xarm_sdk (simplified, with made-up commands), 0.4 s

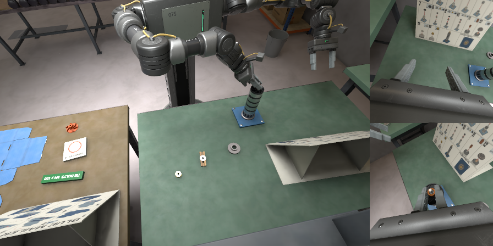R 474 213 222, 30 64 -71, 91 -42 0, 18. L 460 552 216, 70 -12 -70, -17 -99 0, 76. Base. Camera 961 -241 790, -57 13 -81, 29 95 -5
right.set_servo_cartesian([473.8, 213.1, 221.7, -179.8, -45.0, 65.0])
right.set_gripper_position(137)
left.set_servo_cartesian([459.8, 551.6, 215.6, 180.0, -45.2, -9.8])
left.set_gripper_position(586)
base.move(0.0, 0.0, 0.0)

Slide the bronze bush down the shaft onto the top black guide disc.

right.set_servo_cartesian([473.9, 213.3, 221.5, -179.8, -45.0, 65.0])
right.set_gripper_position(276)
